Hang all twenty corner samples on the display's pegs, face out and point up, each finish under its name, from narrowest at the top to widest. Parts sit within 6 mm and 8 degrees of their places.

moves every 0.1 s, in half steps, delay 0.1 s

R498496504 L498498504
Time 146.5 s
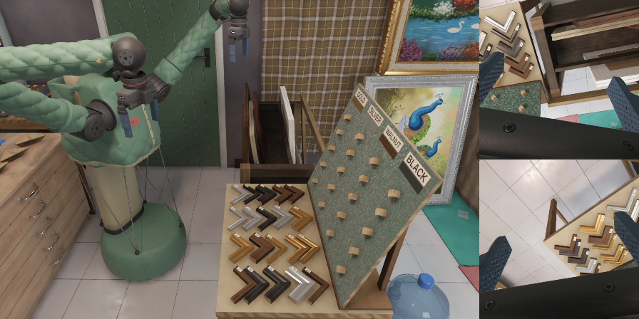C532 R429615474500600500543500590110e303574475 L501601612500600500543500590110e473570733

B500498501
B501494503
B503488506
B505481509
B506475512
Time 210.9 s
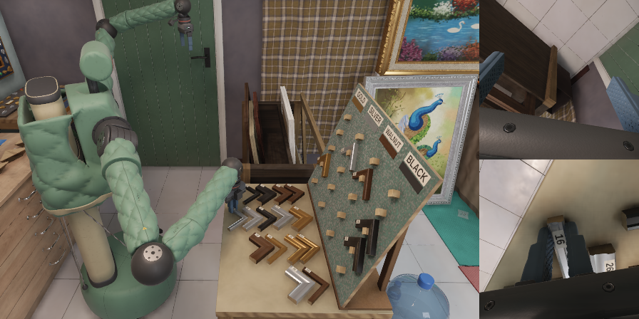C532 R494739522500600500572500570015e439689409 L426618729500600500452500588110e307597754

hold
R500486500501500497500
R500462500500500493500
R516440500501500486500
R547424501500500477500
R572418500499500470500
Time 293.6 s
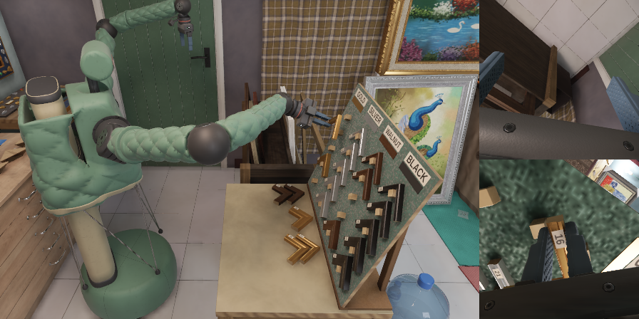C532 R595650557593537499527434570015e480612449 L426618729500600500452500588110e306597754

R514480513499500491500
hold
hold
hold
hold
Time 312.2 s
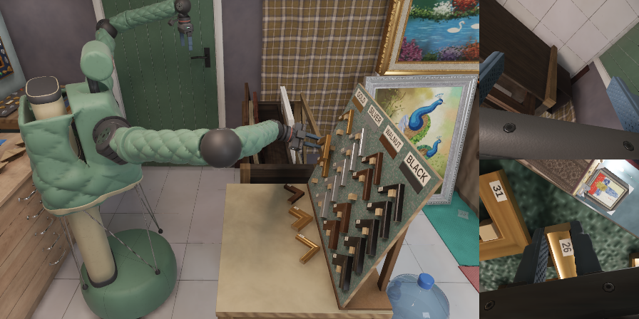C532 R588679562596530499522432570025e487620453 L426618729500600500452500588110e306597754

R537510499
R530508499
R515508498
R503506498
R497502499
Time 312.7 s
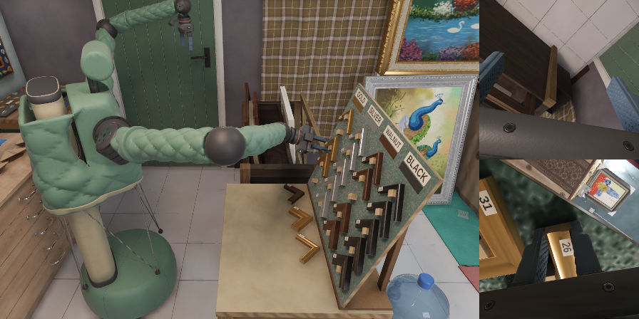C532 R597682561595530499522432570025e490621457 L426618729500600500452500588110e306597754

hold
R499498498500500500500
hold
R497498499500500500513
hold
hold
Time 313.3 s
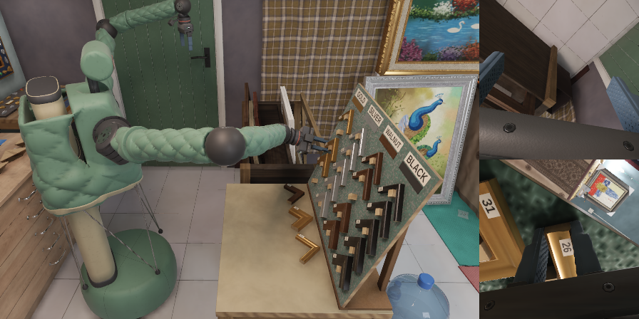C532 R597683562596529499521433571026e490621457 L426618729500600500452500588110e306597754

hold
R495494499501500502500
R477490500500500504500
R456488500501500509500
R446500499500500521500
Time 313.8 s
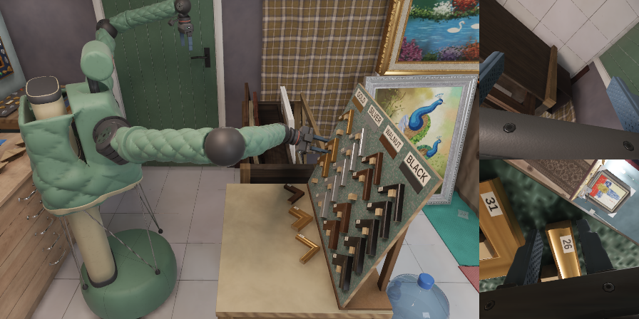C532 R595683562595531499522433571038e489620456 L426618729500600500452500588110e306597754

R446518499500500532500
R452536500499500538500
R462548502500500539500
R468554500500500539500
R468554497500500539500
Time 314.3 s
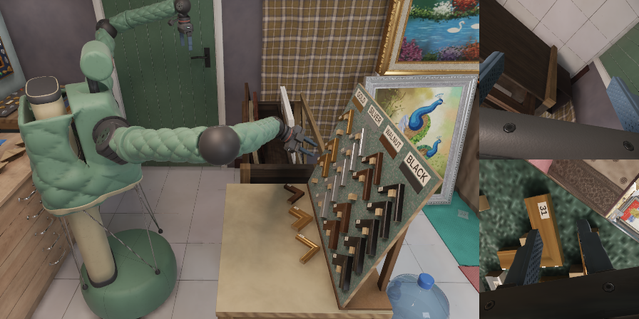C532 R581691562581559499542443571038e486617453 L426618729500600500452500588110e306597754

R467552499500500539500
R465550500501500537500
R465550500501500537500e517506520
R465552500500498539500e518512519
R463550501500498539500
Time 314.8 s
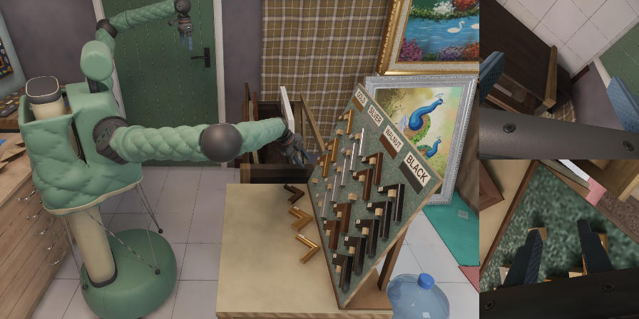C532 R572706562554584499560462571038e488618456 L426618729500600500452500588110e306597754

R463548501501500537500
R463546501501500537500
R462548499500500539500e523500535
R462548499500500539500e523490544
R465542500501500537500e524498542
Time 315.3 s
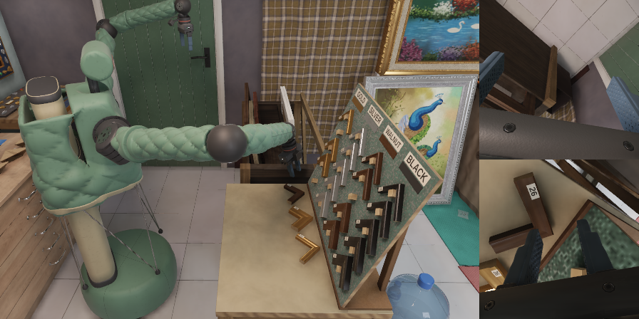C532 R563721562520598500569486571038e492618462 L426618729500600500452500588110e306597754

R472534500501500530500e522502538
R480526498500500521500e519492540
R490510499499498510500e514490531
Re509498520
R497496499500500500500
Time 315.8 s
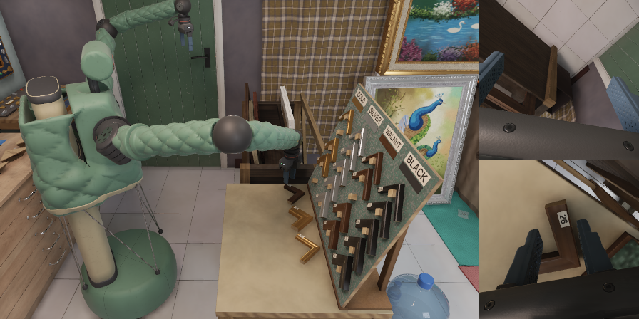C532 R558729562500600500570500572038e494617467 L426618729500600500452500588110e306597754

hold
R500496500
hold
hold
R500496500
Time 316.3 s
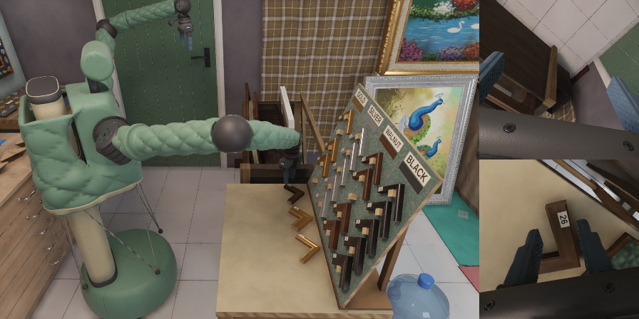C532 R558728562500600500570500572038e494617467 L426618729500600500452500588110e306597754

hold
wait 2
R497528499
R499558498500498500500
R500554500e523516531
R499534498e517504529
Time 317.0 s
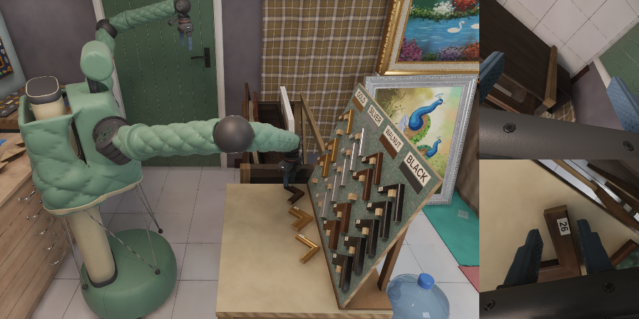C532 R558735562500600500569500572038e496619469 L426618729500600500452500588110e306597754

Re510500522
R497500499
hold
hold
R499498498500500500462
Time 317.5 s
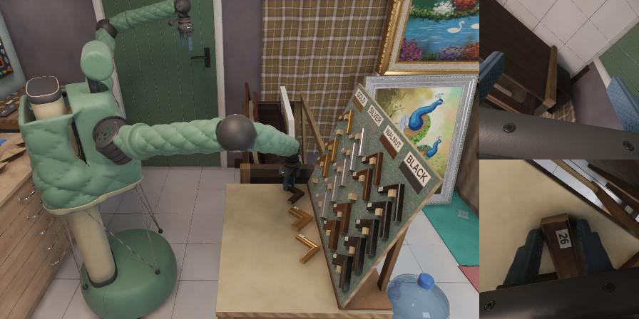C532 R558740562500600500569500572038e498619472 L426618729500600500452500588110e306597754

hold
hold
hold
R497492499
R491474501500500496500
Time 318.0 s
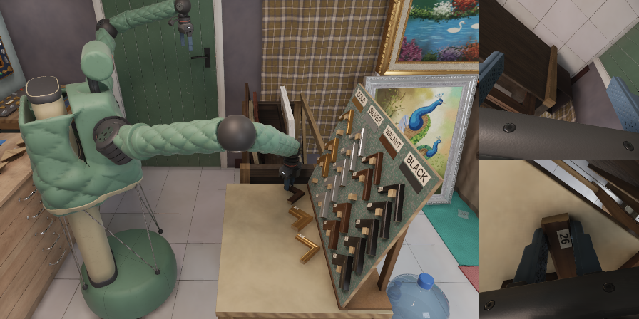C532 R558740562500600500569500572025e497619471 L426618729500600500452500588110e306597754

R488454495501500490500
R494434469501500478500
R502426439500502468500
R514426420499502463500
R525436412498500462500
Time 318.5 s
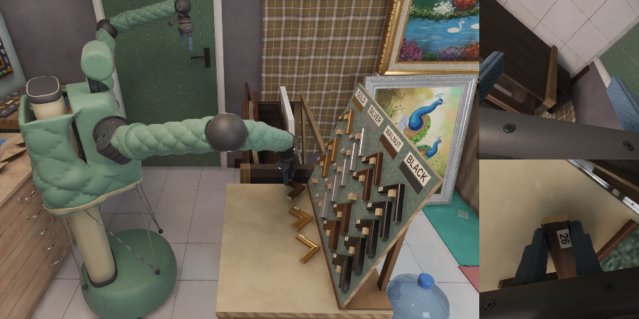C532 R557727555516599500569489572025e489613460 L426618729500600500452500588110e306597754

R532440407498502462500e442522411
R533442409498502462500
R534440406498502462500
R533440409499502463500
R528446421500500468500
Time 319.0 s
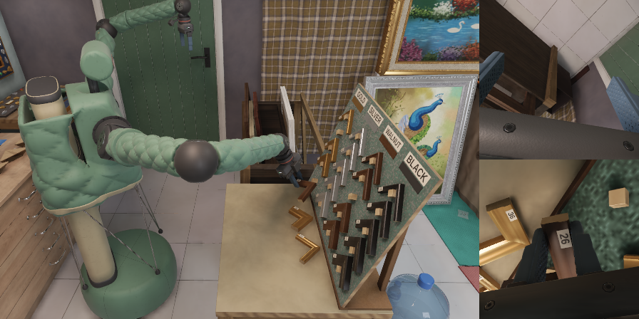C532 R565711531550587500561465571025e470622432 L426618729500600500452500588110e306597754

R523456436498500473500
R520458440498502473500
R518462448499502478500
R514470457499500482500e475644477
R510472462500500484500e478630490
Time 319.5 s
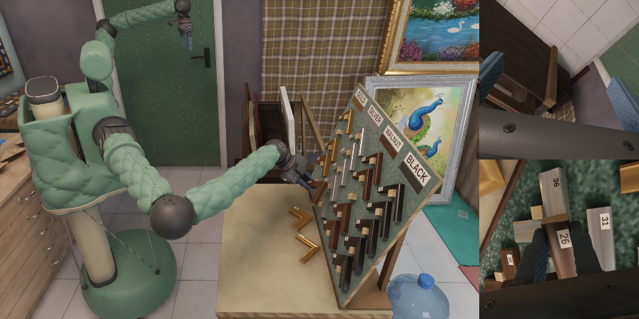C532 R572699513570571500551451571025e455655415 L426618729500600500452500588110e307597754

R510474462499502482500e477584492
R513468458498502480500e479558496
R520454442501500474500e467576496
R528440421501500467500e458596499
R535438408500502461500e459592505
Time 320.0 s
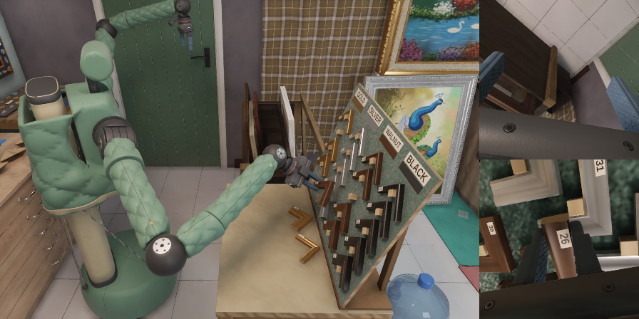C532 R577690501582557500541442571025e447688413 L426618729500600500452500588110e306597754

R538440411500502461500e467572507
R535454433499500470500
R529468458499500478500
R516480479
hold
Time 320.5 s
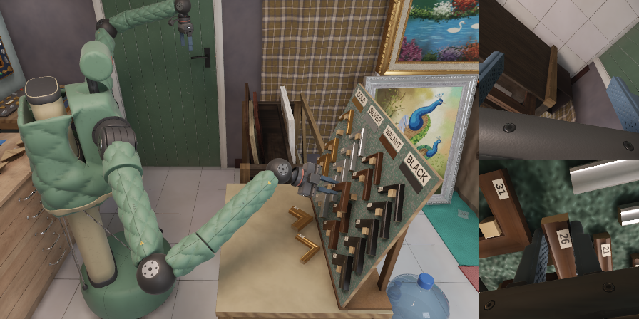C532 R588678480595530499522433571025e438707414 L426618729500600500452500588110e307597754

R498494501501500497500
hold
hold
hold
R496496500
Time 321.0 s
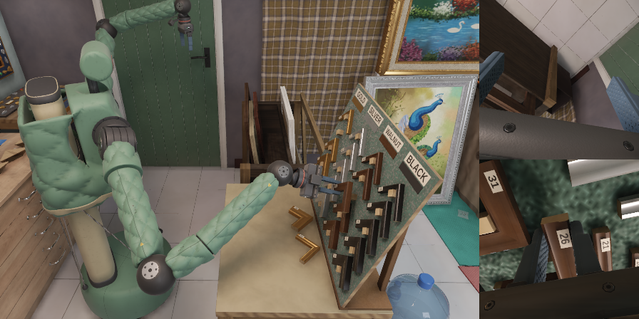C532 R588677480596529499521432570025e438707415 L426618729500600500452500588110e307597754

R507498500
R525504499498500501500
R534506499e527460498
R532508500e525462499
R522506501
R510506501
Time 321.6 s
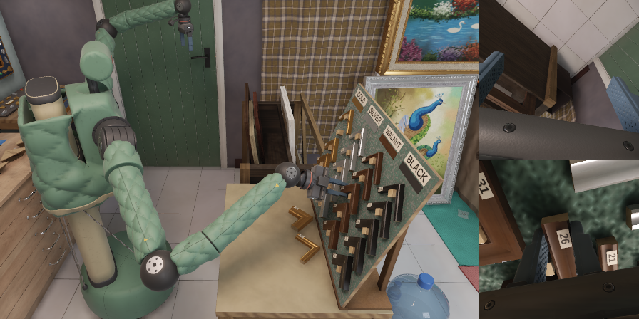C532 R595680480595530499522433571025e442702414 L426618729500600500452500588110e307597754

R501504502
hold
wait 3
R498496501500500500511
hold
hold
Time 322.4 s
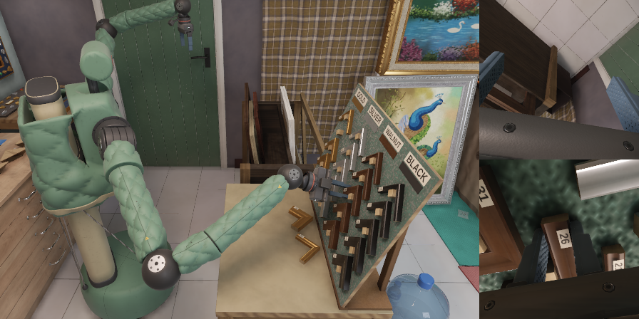C532 R597681480596530499522433571025e443702415 L426618729500600500452500588110e307597754

hold
R491494501
R472490500497498502500
R456486500492498507500
R452494498485494514500
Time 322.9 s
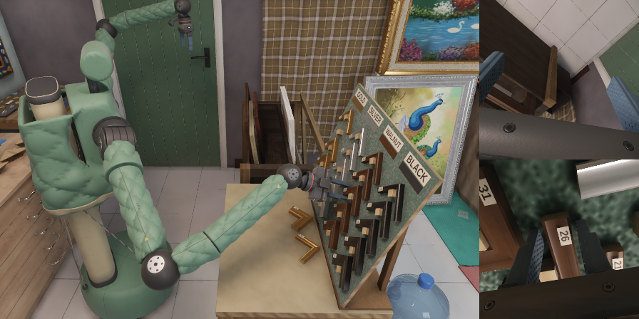C532 R595681480595530499522434572036e441703414 L426618729500600500452500588110e307597754

R455506494477490520500
R463518489475488524500e490462483
R473526486475488524500
R478532483473486525500
R478532483475486524500
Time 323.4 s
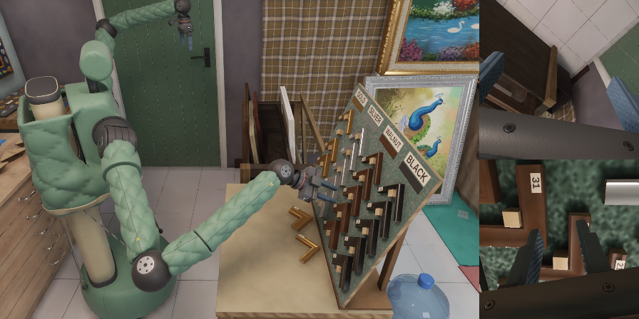C532 R584684477588547499525454585036e437698411 L426618729500600500452500588110e307597754

R479530484476484526500
R479530484477482525500
R479532484479482524500
R480534482477482525500
R481530483479480524500
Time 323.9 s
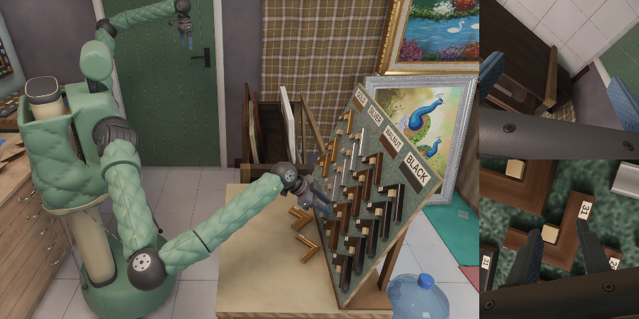C532 R579696472574568500517482597036e435693408 L426618729500600500452500588110e307597754

R478530483480478525500
R478530483482478524500e506468494
R479530484482478524500e510470497
R478530483484476523500e511472498
R478530483485476525500e511474498
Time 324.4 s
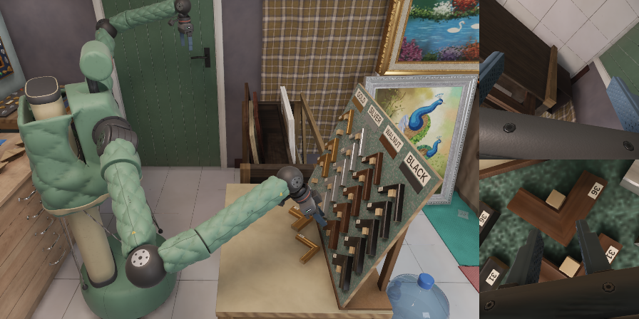C532 R574704468558581500500500600036e436689408 L426618729500600500452500588110e307597754

R477530484485476525500
R477530484486474524500
R477528484488474523500
R477528481489472525500
R477526484491472524500
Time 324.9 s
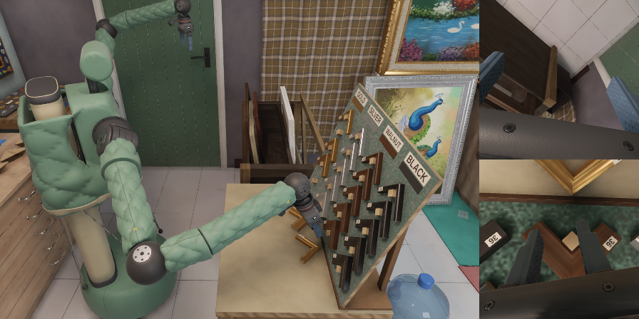C532 R569714463538593500474511596036e437685407 L426618729500600500452500588110e307597754

R477528484491472524500
R477528484493472525500
R477528484495472524500
R475528485495472524500
R478526485497472523500
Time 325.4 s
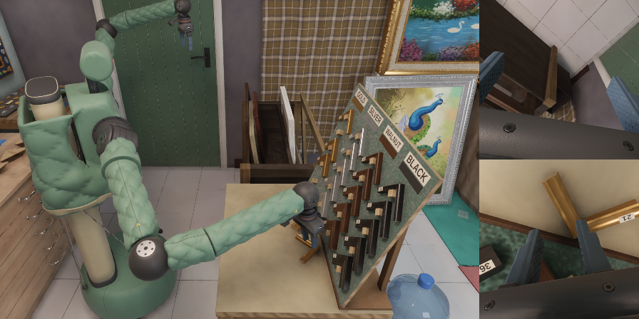C532 R563722458515599500447508584036e439681407 L426618729500600500452500588110e307597754

R482520489498478520500
R487514494498484513500
R495506499500492507500
hold
hold
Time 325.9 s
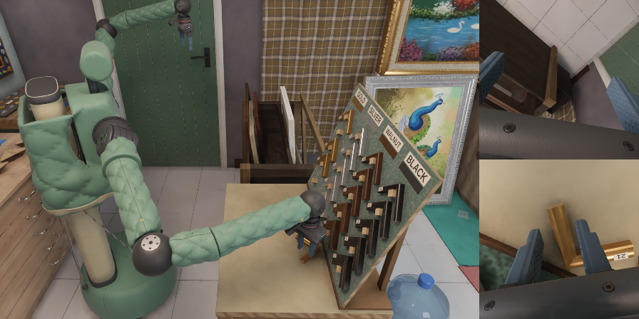C532 R559729456500600500432500573036e442678408 L426618729500600500452500588110e307597754

hold
hold
hold
R494494501
hold
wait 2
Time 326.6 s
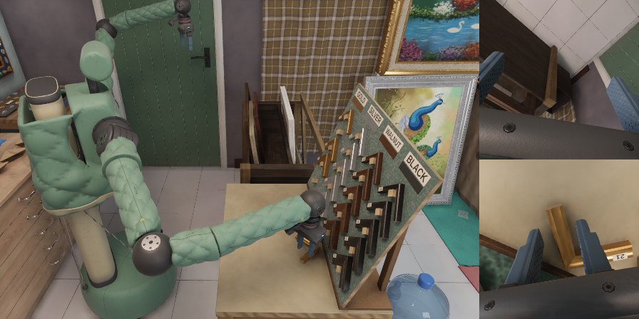C532 R559728456500600500432500573036e442678408 L426618729500600500452500588110e307597754

R500528500500496500497e508482502
R502556499500494500500e511478503
R502552499
R500532500
R498512501
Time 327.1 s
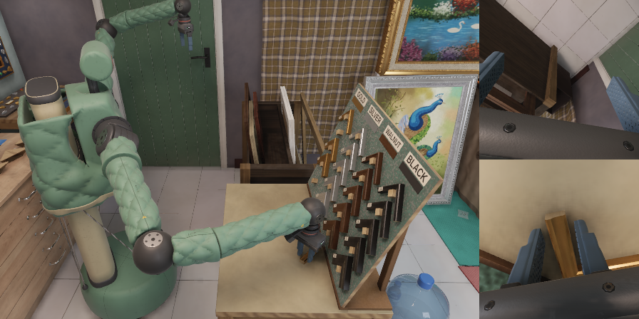C532 R560738456499600500430499572033e443676408 L426618729500600500452500588110e307597754

hold
hold
hold
R498496501499500498467
hold
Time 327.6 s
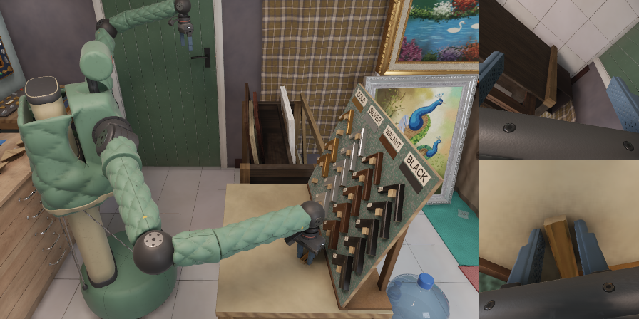C532 R560740456500600500430500572033e443676408 L426618729500600500452500588110e307597754

hold
hold
R496492500
R488476500501500497500
R481454504500500493500
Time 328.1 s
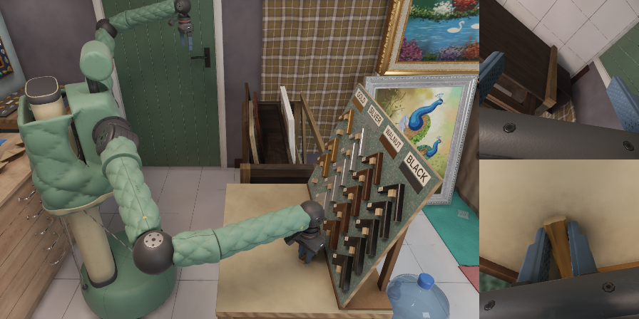C532 R559739456500600500430501572020e441678408 L426618729500600500452500588110e307597754

R484434523501500481500
R489420545499500470500
R505418564499500466500e495506499
R520420578500500465500e514486504
R529426582500500465500e525474507
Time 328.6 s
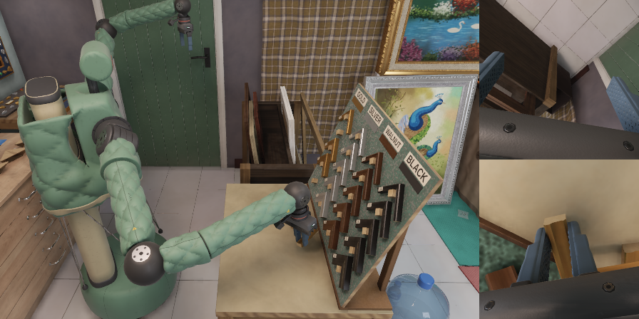C532 R558722464520598499432515572020e436685407 L426618729500600500452500588110e306597754

R533426580500498465500e530464508
R533428580500498465500
R533428580500500465500
R535426579500500465500
R536424581500500465500
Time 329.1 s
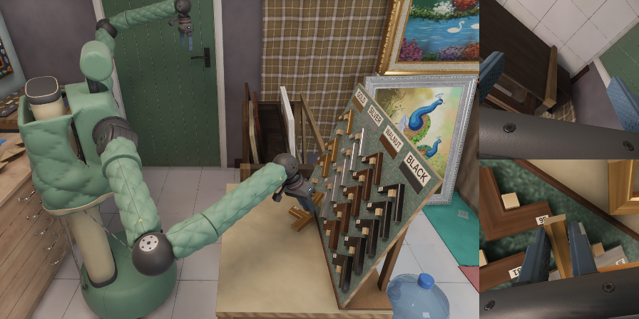C532 R567703486551586499440536571020e443677408 L426618729500600500452500588110e307597754

R536426581500500465500
R536424581500498465500
R535426579500498465500
R535426579500500465500
R536424581500500465500
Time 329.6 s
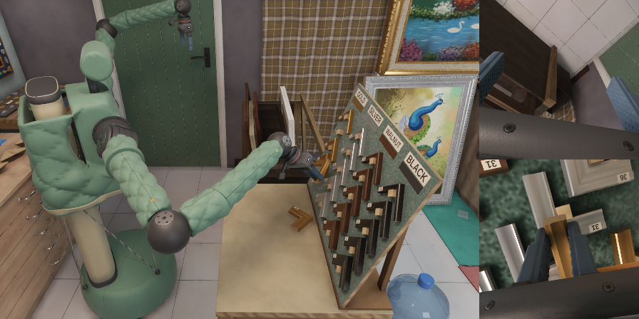C532 R578684508576566499454554571020e454660414 L426618729500600500452500588110e307597754

R536422581500500465500
R536424578500500465500e556422553
R538430573499500466500
R534446559500498472500
R528462539501498481500
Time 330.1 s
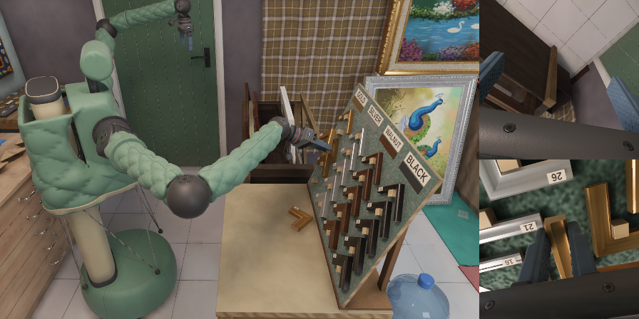C532 R589665530593538498474566571020e468639426 L426618729500600500452500588110e307597754

R515480517501500490500
R503490505500500496500
hold
hold
hold
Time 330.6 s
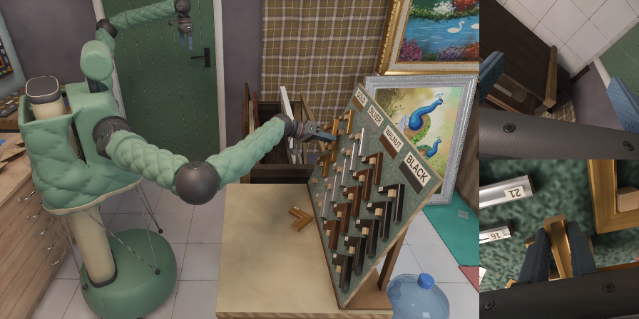C532 R593660535596529499480568571020e471634430 L426618729500600500452500588110e306597754

hold
R497498499
R496496498
R496496498
hold
hold
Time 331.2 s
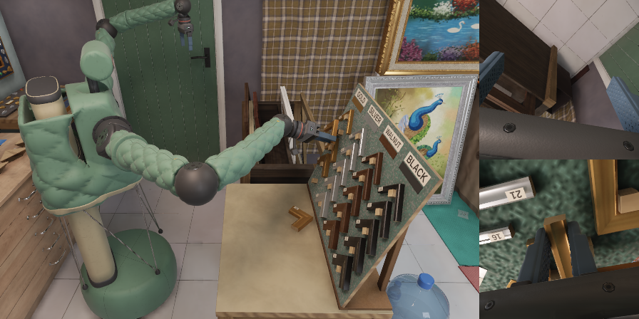C532 R593660535596529499480568571020e471634430 L426618729500600500452500588110e306597754

R516502500
R535508500
R539510500
R530506499
R515506498
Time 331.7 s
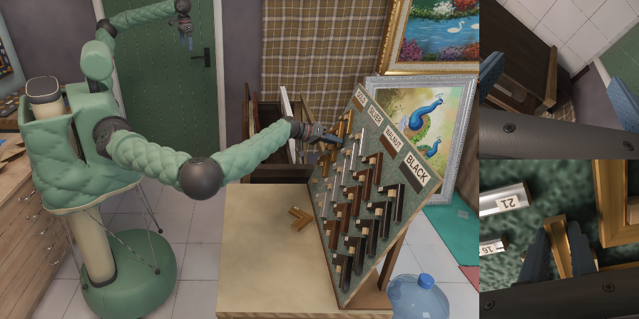C532 R601663535596529499480568571020e474632433 L426618729500600500452500588110e306597754

R504506500
R498502501
hold
hold
R497498499498500501523
hold
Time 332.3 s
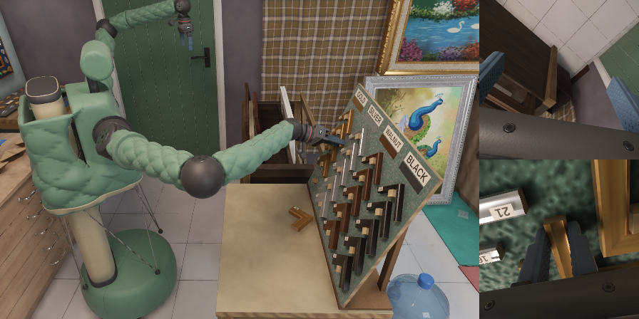C532 R602664535596529499480567571020e475632434 L426618729500600500452500588110e306597754

hold
hold
R494494501
R473490502500500504500
R453488499501500509500
